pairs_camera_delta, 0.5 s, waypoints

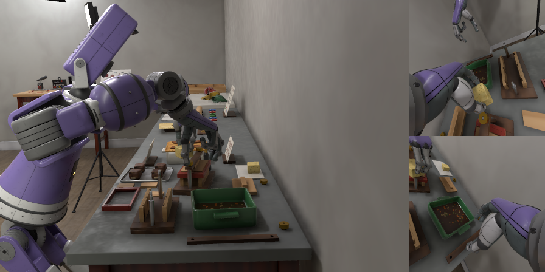R -10 57 1071, 3 98 20, 85 -13 51, 66, tips 15 6 125, 24 87 125, 6 87 125, -10 41 66. L -68 36 1363, 2 98 21, -45 -18 88, 44, tips 15 -15 125, 23 -74 126, 6 -74 125, -10 -42 56. Base. Camera 490, -3 -98 -20

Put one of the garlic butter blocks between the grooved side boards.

R: position x=+0 y=+0 z=+0 rotation rx=+0.1 ry=+0.0 rz=+0.0 grip=+1 thumb thumb_x=+0 thumb_y=-1 thumb_z=+0 index index_x=+0 index_y=+0 index_z=+0 middle middle_x=+0 middle_y=+0 middle_z=+0 ring ring_x=+0 ring_y=+0 ring_z=+0 | L: position x=-77 y=+45 z=-103 rotation rx=+0.3 ry=+19.9 rz=+4.5 grip=-15 thumb thumb_x=+1 thumb_y=-11 thumb_z=-1 index index_x=+0 index_y=+6 index_z=-2 middle middle_x=+0 middle_y=+6 middle_z=-2 ring ring_x=+0 ring_y=+0 ring_z=+0 | base forward=+0 left=+0 turn_left=+0.0
